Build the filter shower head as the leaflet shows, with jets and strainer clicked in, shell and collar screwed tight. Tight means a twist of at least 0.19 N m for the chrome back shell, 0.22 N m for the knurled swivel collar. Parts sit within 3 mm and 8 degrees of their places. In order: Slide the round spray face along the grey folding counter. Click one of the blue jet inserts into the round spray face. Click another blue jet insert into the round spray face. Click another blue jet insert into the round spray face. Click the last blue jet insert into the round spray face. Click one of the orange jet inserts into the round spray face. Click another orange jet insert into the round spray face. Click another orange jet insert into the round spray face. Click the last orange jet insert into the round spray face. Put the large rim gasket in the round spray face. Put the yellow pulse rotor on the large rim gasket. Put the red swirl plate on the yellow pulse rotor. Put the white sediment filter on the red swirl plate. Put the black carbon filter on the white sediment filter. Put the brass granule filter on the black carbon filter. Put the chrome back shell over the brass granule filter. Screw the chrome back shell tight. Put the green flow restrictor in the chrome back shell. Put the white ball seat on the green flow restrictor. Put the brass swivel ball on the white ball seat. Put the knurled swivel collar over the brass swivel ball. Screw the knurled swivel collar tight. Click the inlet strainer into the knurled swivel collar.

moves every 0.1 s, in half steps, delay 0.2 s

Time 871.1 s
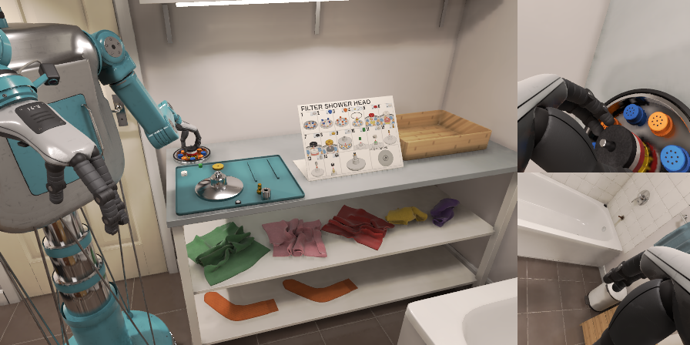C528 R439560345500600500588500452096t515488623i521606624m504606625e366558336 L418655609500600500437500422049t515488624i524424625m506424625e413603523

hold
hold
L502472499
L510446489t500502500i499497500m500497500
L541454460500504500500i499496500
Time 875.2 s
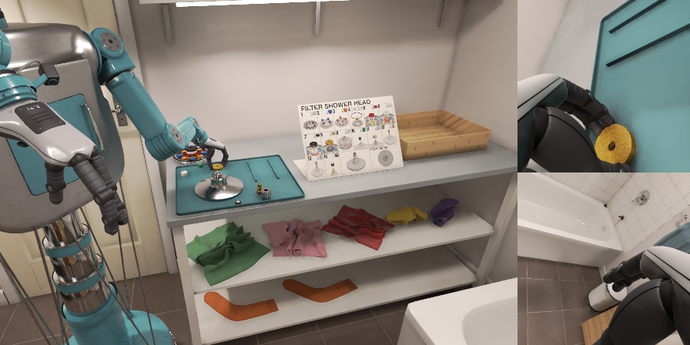C528 R439560344500600500588500452096t515488623i521606624m504606625e366558336 L450662576500600500425500434042t515483624i524426625m507426625e423601494

hold
L497472503
L490442511
L464430538499496498500e510498526
L437434564500494500500e499506557
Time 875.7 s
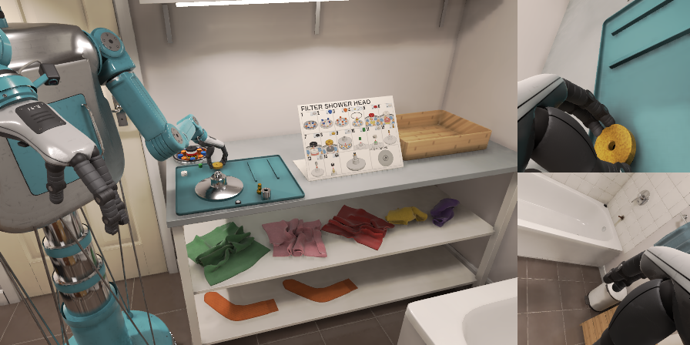C528 R439560345500600500588500452096t515488623i521606624m504606625e366558336 L449659577500600500425500434041t515482624i524426625m507426625e423600493

L419448583500494500500e483512580
L410464589500492500500e471512592
L411478590500492500500e464510595
L414486587500494500500e458506591
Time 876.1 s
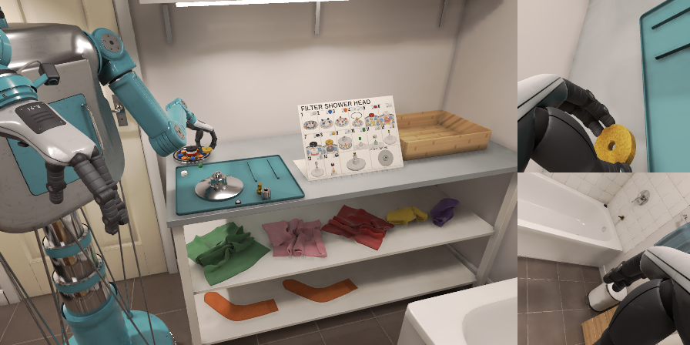C528 R439560345500600500588500452096t515488623i521606624m504606625e366558336 L436646591500600500428500431041t515482624i524426625m507426625e423601504

L430498569500496500500e459500573
L450506549e468498552
L472508526
hold
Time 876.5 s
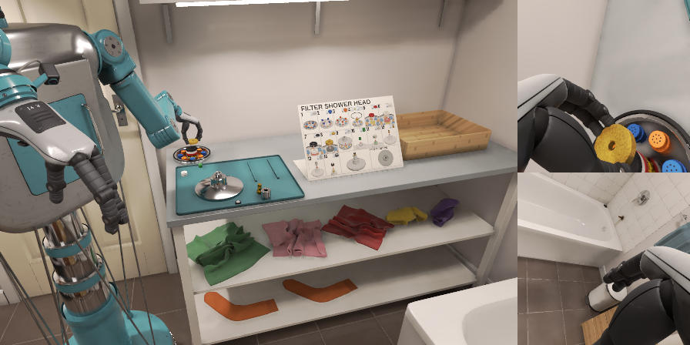C528 R439560345500600500588500452096t515488623i521606624m504606625e366558336 L420645607501600499430500428041t515482624i524426625m507426625e415603522

hold
hold
hold
L502508499500498500500
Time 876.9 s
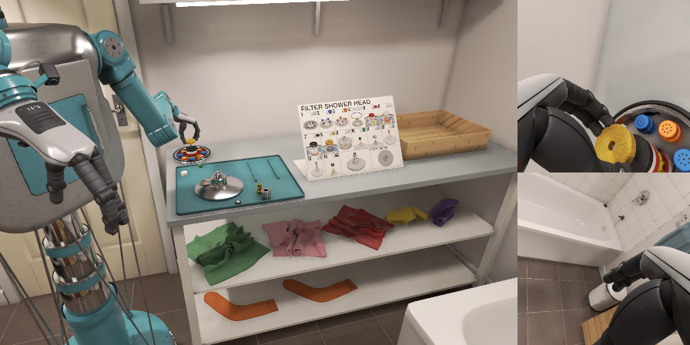C528 R439560344500600500588500452096t515488623i521606624m504606625e366558336 L417645609500600500430500428041t515482624i524426625m507426625e412603525

L502514499
L502518499
L500518500501500502500
L500518500
L500516500
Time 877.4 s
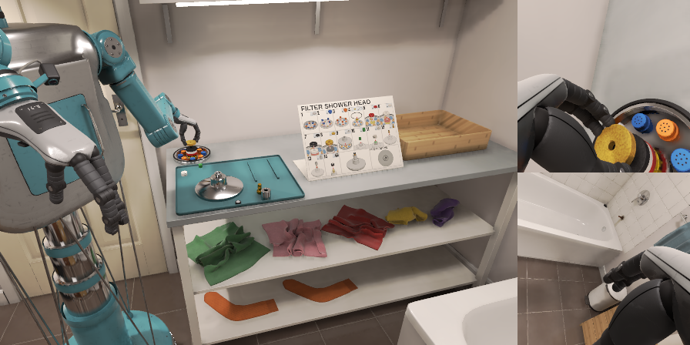C528 R439560344500600500588500452096t515488623i521606624m504606625e366558336 L418648609500600500431500428041t515482624i524426625m507426625e412603525

L500516500
L500510500
hold
L500502500
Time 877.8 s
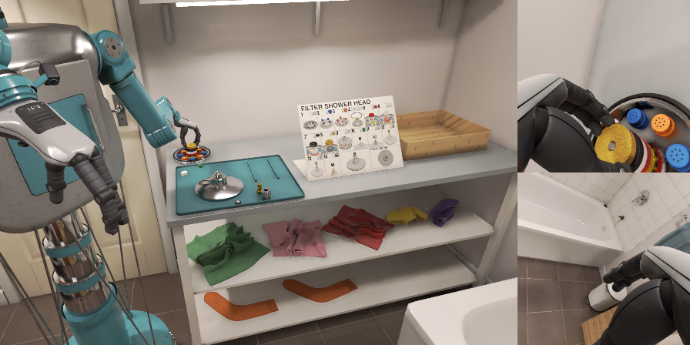C528 R439560345500600500588500452096t515488623i521606624m504606625e366558336 L417651609500600500431500427041t515483624i524427625m507427625e412603524

hold
hold
Lt501487498i499506499m499506499
Lt500496500i500502500m500502500
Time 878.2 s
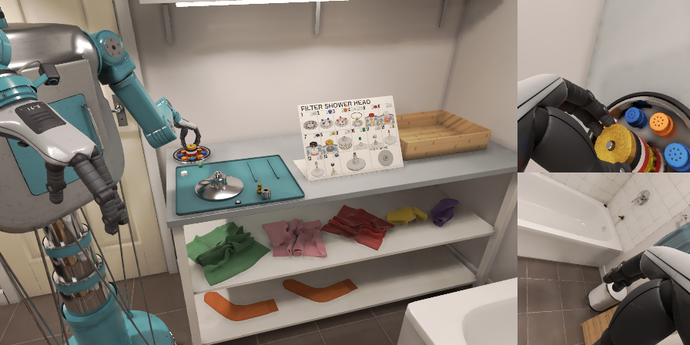C528 R439560344500600500588500452096t515488623i521606624m504606625e366558336 L417652609500600500431500427041t515483624i524427625m507426625e411603524

Lt500501500i500499500m500499500
Lt500501500i500499500
Lt500502500i500498500m500498500
Lt500502500i500498500m500498500
Lt500504500i500496500m500496500
Lt500503500i500495500m500496500
Lt500501500
Li500498500
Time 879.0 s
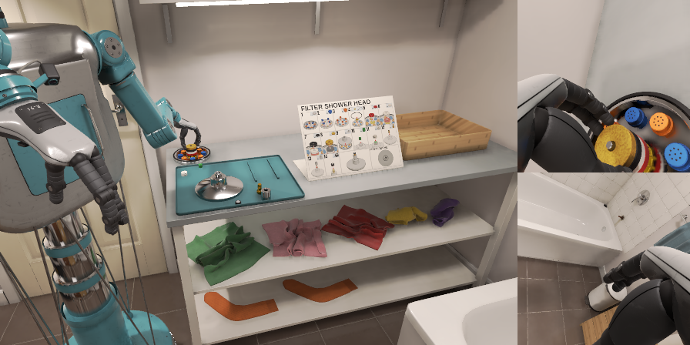C528 R439560344500600500588500452096t515488623i521606624m504606625e366558336 L417652609500600500431500427050t515487625i524422626m506422625e411603524

Lt500499500m500499500
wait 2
L506476489500498500500t500505500i500495500m500494500
L515456474t500510500i500490500m500490500
L529454443500494500500t500509500e541496444
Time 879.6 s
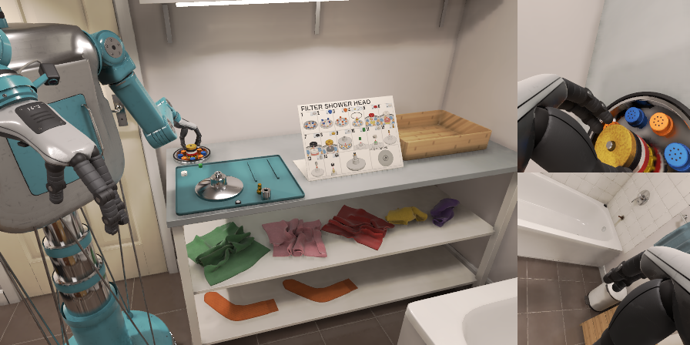C528 R439560345500600500588500452096t515488623i521606624m504606625e366558336 L417652609500600500431500427053t515487625i524419626m506420625e411603524

L542464413498488501500e555492412
L552474396498484501500e559486388
L555482392500482500500e555476379
L556488391499480498500e550462372
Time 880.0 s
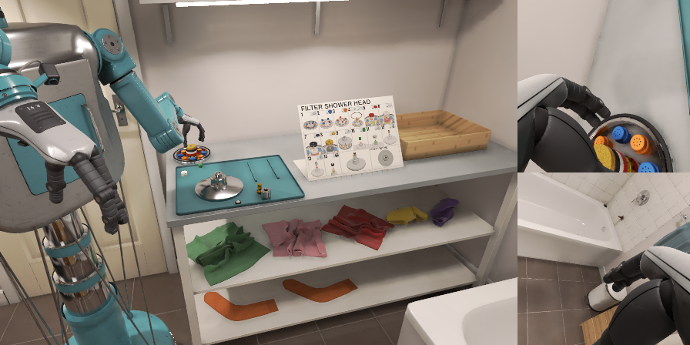C528 R439560345500600500588500452096t515488623i521606624m504606625e366558336 L423643598500600500435500424071t515496625i524410626m507410625e419603513

L556492391497478499500e558436375
L556498391498478501500e580400381
L556500391500480500500e590366394
L556502389500480500500e579348412
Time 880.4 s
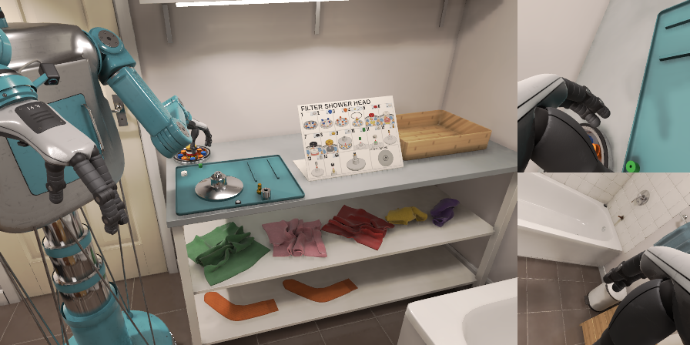C528 R439560345500600500588500452096t515488623i521606624m504606625e366558336 L436640572500600500449500414072t515497625i524410626m506410625e431594486

L554506390499482503500e558346430
L553510393499484503500e537360446
L553514397498486501500e517388460
L540518418498490501500e503430472
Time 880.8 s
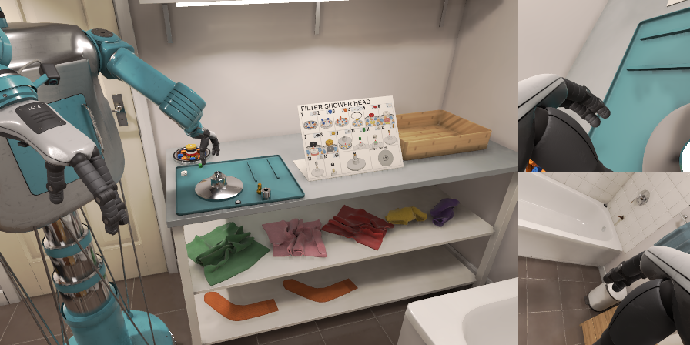C528 R439560344500600500588500452096t515488623i521606624m504606625e366558336 L446641552501600500460500408072t515497625i524410626m506410625e447565466

L527520444e498466486
L514516472e499486494
Le502494499
hold
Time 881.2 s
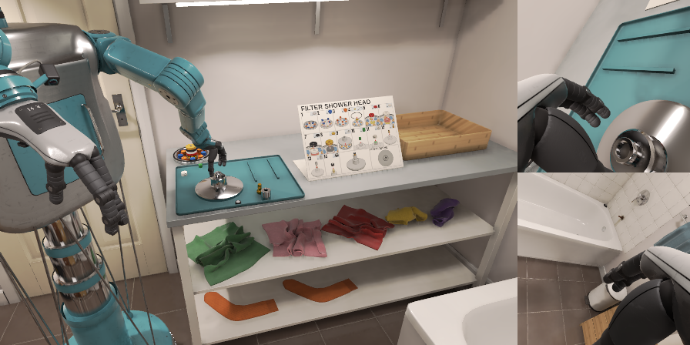C528 R439560344500600500588500452096t515488623i521606624m504606625e366558336 L455644533500600500467500406072t515497625i524410626m506410625e448548460

L501500502500498500500
hold
L500500500
hold
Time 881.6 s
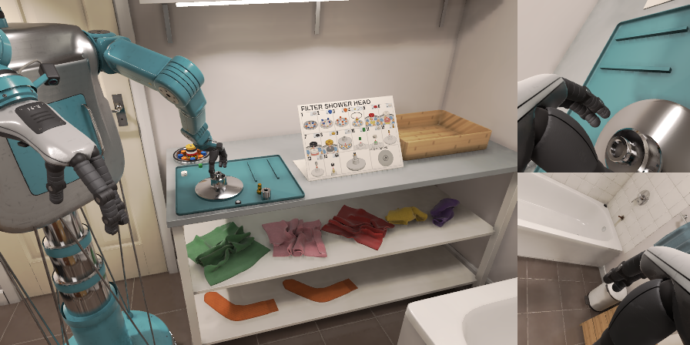C528 R439560344500600500588500452096t515488623i521606624m504606625e366558336 L456645533500600500467500405072t515497625i524410626m506410625e448548460

L498510501500502500500
L498528501e499524507
L498538501e501528513
L498534501e501524513
L498524501e501516508
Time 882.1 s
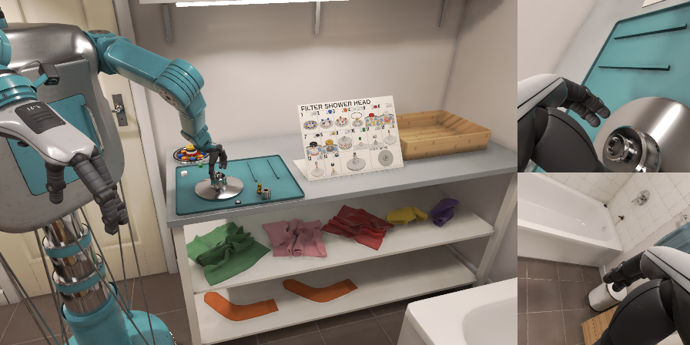C528 R439560344500600500588500452096t515488623i521606624m504606625e366558336 L455646533500600500467500406072t515497625i524410626m506410625e448550460

L500516500e501512506
L500510500e502506504
L500504500
hold
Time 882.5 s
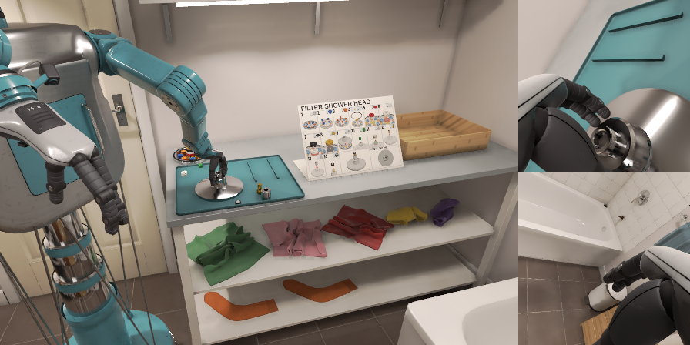C528 R439560345500600500588500452096t515488623i521606624m504606625e366558336 L455653533500600500467500406072t515497625i524410626m506410625e448554462

hold
Lt500496500i500504500m500505500
hold
Lt500496500i500504500m500505500
Lt500496500i500505500m500505500
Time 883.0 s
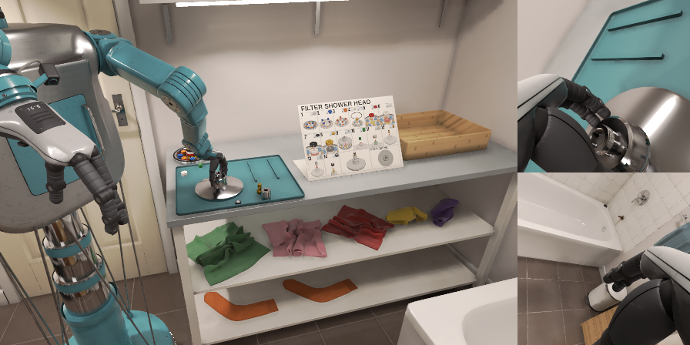C528 R439560344500600500588500452096t515488623i521606624m504606625e366558336 L455654533500600500467500406071t515496625i524410626m506411625e448554462

Lm500505500
Lt500496500i500505500m500505500
Lt500496500i500505500m500505500
Lt500496500i500505500m500505500
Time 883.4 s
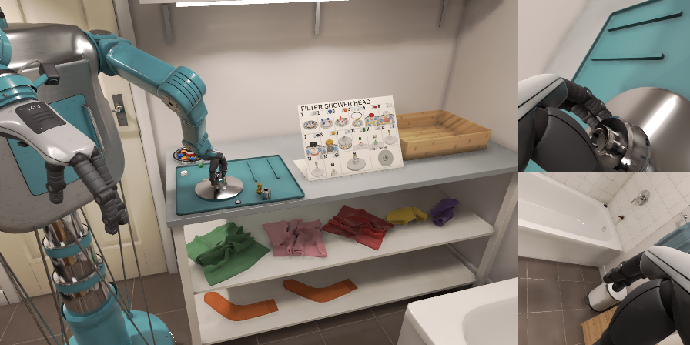C528 R439560345500600500588500452096t515488623i521606624m504606625e366558336 L455654533500600500467500406058t515491625i524417626m506418626e448554462

Lt500501500i500505500m500501500
Lt501490499m500505498
Lt501478497i499509499m500510497
Lt502469494i498513498m500513496
hold
Lt502469494i498516497m499516496
hold
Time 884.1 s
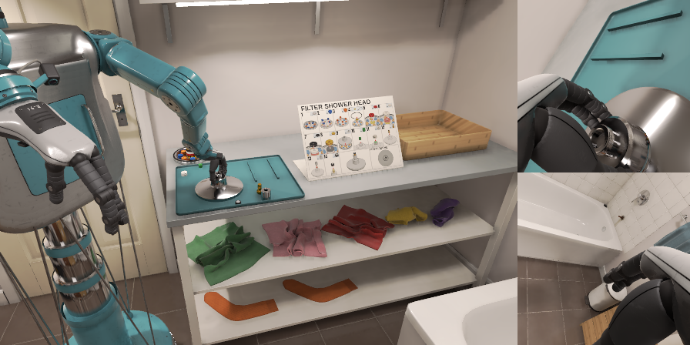C528 R439560344500600500588500452096t515488623i521606624m504606625e366558336 L455654533500600500467500406051t515488624i524421626m506422625e448554462

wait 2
L497476508500496500500
L491452519500486500500
L478436545500470500500
L465434568500454500500
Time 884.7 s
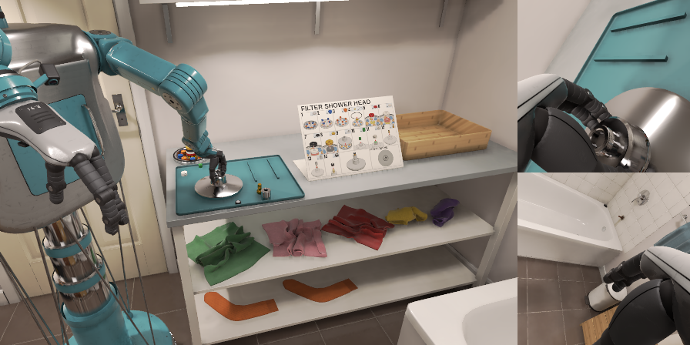C528 R439560345500600500588500452096t515488623i521606624m504606625e366558336 L455652534500600500468500405051t515488624i524422625m506423625e449553463

L456444588500442500500
L453458596500436500500
L449470597501440502500
L451480592501448502500
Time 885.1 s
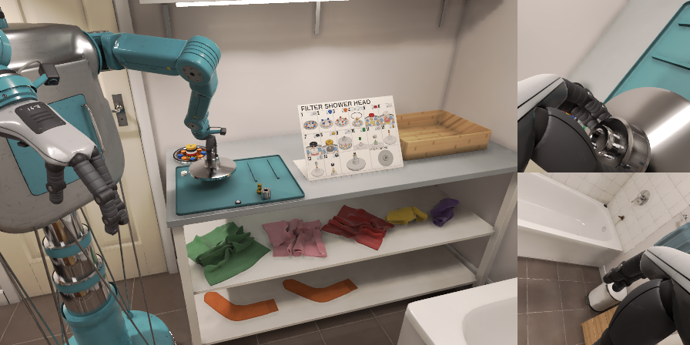C528 R439560344500600500588500452096t515488623i521606624m504606625e366558336 L449639547501600500498500400051t515488624i524422625m506423625e458539476

L461492575500466500500
L474500554500482500500
L486502528500492500500
hold
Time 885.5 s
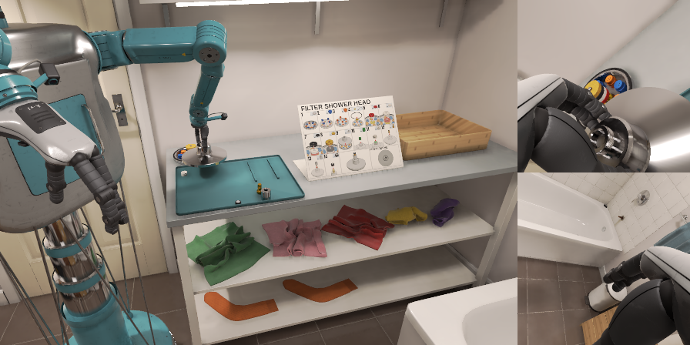C528 R439560345500600500588500452096t515488623i521606624m504606625e366558336 L438635567500600499536499407051t515488624i524422625m506423625e463532501

hold
hold
hold
hold
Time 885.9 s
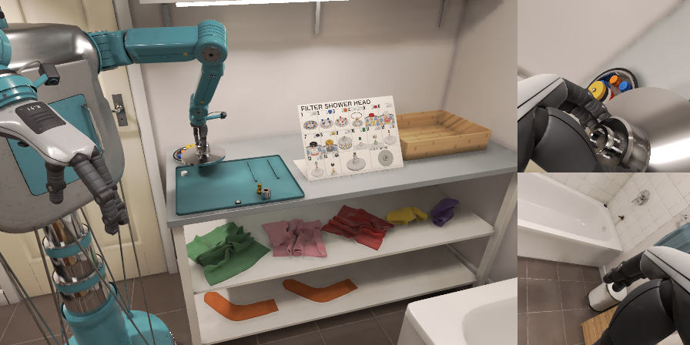C528 R439560344500600500588500452096t515488623i521606624m504606625e366558336 L437636569500600499538500407051t515488624i524422625m506423625e463532505

Le500504491
Le501510482
hold
Le500514480
hold
